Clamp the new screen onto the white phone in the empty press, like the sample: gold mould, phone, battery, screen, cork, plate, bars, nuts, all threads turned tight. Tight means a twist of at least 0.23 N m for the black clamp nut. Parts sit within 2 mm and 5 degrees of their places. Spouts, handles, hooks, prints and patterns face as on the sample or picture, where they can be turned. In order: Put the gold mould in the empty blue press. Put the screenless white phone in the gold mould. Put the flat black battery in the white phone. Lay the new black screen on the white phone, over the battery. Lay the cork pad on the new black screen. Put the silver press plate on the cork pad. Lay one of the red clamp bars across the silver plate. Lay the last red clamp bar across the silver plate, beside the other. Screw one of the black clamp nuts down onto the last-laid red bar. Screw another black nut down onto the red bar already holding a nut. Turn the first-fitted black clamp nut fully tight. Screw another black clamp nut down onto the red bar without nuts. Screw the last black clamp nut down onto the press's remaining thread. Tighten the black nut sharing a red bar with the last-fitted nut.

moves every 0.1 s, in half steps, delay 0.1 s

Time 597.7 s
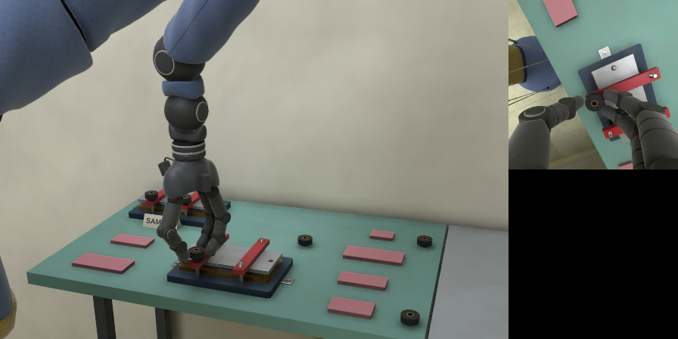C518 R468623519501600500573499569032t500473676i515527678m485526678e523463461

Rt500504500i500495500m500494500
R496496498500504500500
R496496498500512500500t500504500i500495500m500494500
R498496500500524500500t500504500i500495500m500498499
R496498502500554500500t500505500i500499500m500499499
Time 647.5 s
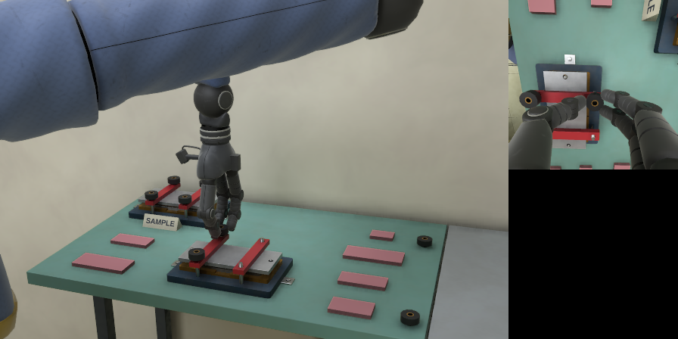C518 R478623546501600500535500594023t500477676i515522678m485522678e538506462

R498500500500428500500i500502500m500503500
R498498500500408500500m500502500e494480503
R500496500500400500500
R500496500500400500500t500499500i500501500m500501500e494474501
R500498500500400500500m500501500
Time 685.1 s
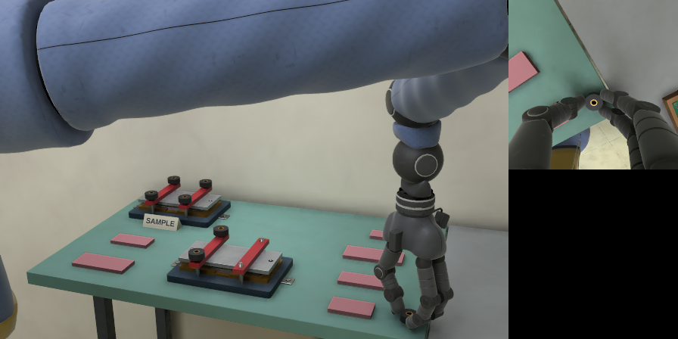C518 R561635482500600500558500419023t500475677i515521679m485520679e556503384

Rt500509497i500495498
hold
Ri500494498m500492498
R498494500
R496484502500494500500
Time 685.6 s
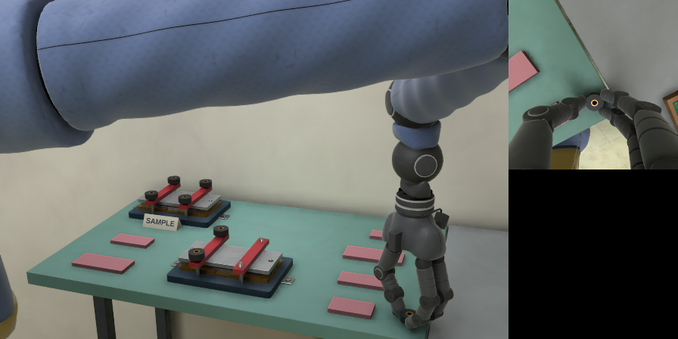C518 R561635482500600500558500419021t500478676i515521678m485520678e556503384

R489472505500486500500
R468458513500472500500
R441450524500458500500t500509497
R409452538500446500500e496468536
R388462546500438500500t500510497i500493498m500491497e494466556
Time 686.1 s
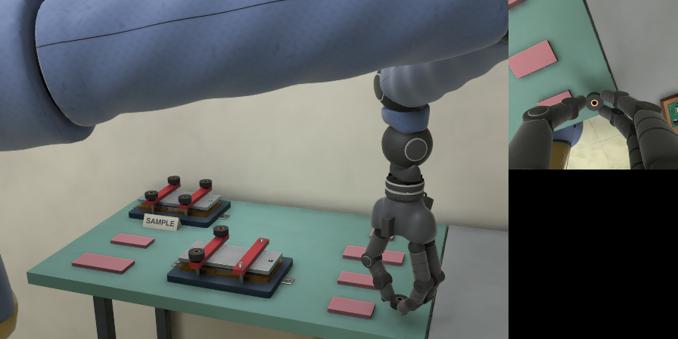C518 R555628484500600500573500431020t500478676i515521678m485520678e556498385

R376472551498432500500t500511496i500492497e494470570
R376476551498432502500e494474574
R376478551500432502500m500490496e491478578
R378478551500432502500e487476583
R380478549500434502500e482476589
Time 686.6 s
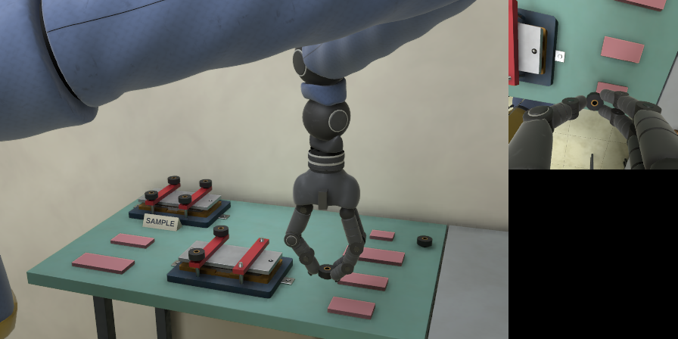C518 R524621497501600500599499485020t500478676i515521677m485520678e553489403

R386480548500438500500e480478586
R403486540500448500500e482486574
R420492531500458502500e483494563
R439496525500468502500
R454502519500476502500
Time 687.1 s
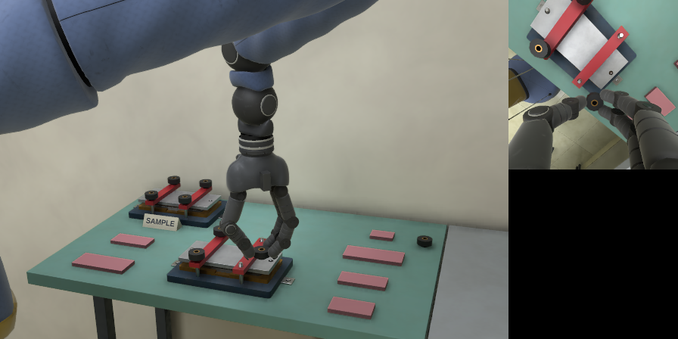C518 R499617507502600500594498533020t500478676i515521677m485519678e548483426

R466508512500482502500
R477510509502486500500
R485510506502490500500
R492508503500494500500
R494504499500496500500
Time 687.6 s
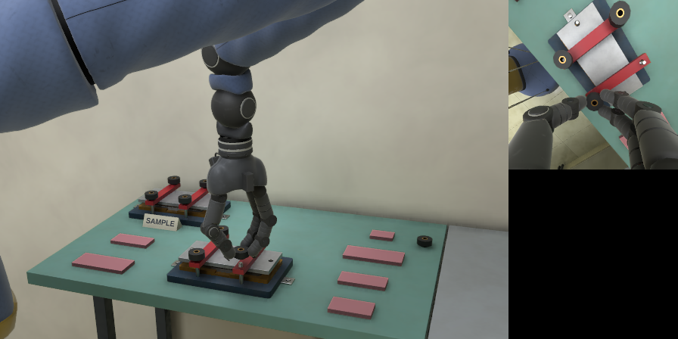C518 R489619512501600501586499551020t500478676i515521677m485519678e546484434

R496502500
hold
hold
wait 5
R498498500
R500500498
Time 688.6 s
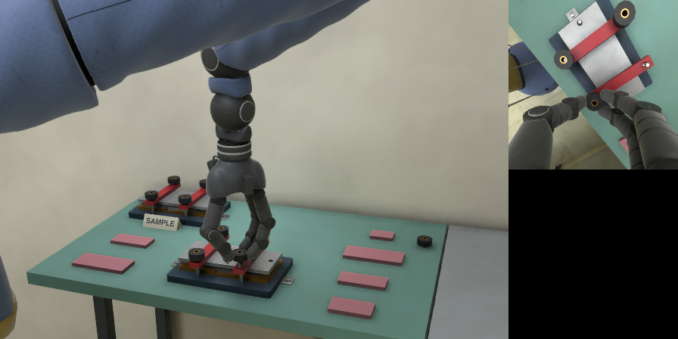C518 R489621512501600501585499553020t500478676i515521677m485519678e546485434

R500502496498500500500
R498502498
R498502500
R498504500
hold
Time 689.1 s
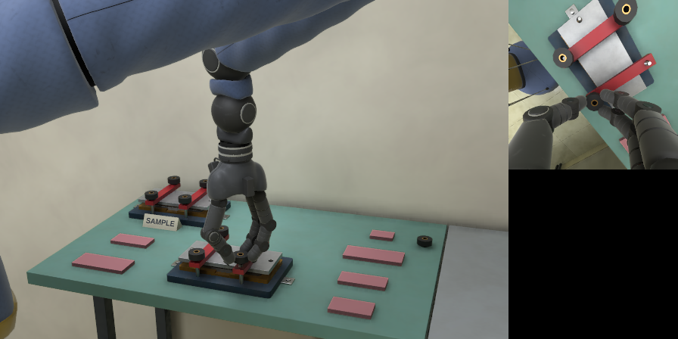C518 R489621511501600500585499553020t500478676i515521677m485519678e546486434

R498500500
R498500500
hold
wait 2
R498500500500522500500t500512496m500491497
R498498500500548500500e505510494
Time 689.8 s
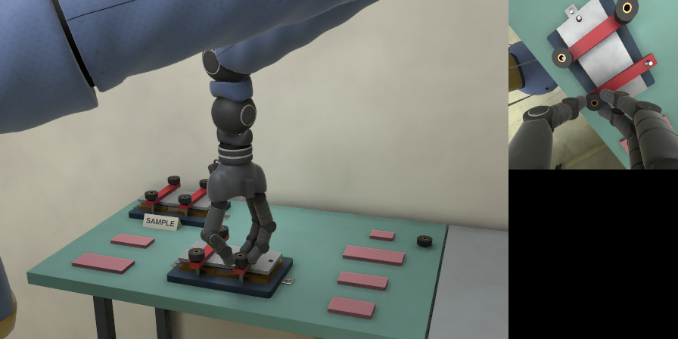C518 R489622511501600500586499552020t500478676i515520677m485519678e546486435

R498500502500572500500
R498500502500590500500
R498500502502600500500e507522493
R498500502500602500500
R498500502500600498500
